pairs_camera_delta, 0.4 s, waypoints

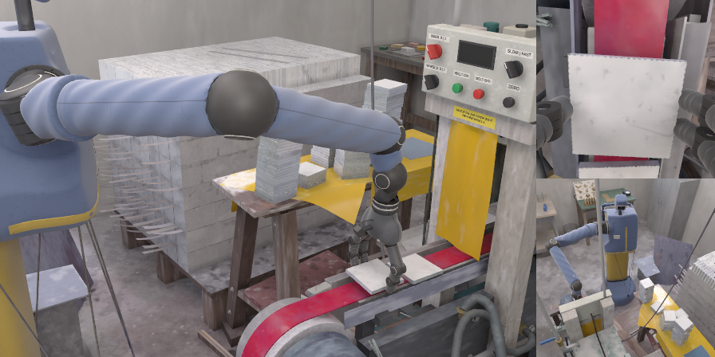R 260 227 1456, -4 88 47, -51 -42 75, 94, tips 0 -60 177, 15 57 178, -15 57 178. Base. Camera 1655, -1 -92 -39

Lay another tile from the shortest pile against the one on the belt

position x=+37 y=+5 z=+28 rotation rx=+0.0 ry=+0.0 rz=+0.1 grip=-15 thumb thumb_x=+0 thumb_y=+19 thumb_z=-1 index index_x=+0 index_y=-17 index_z=-1 middle middle_x=+0 middle_y=-17 middle_z=-1 | base forward=+0 left=+0 turn_left=+0.0
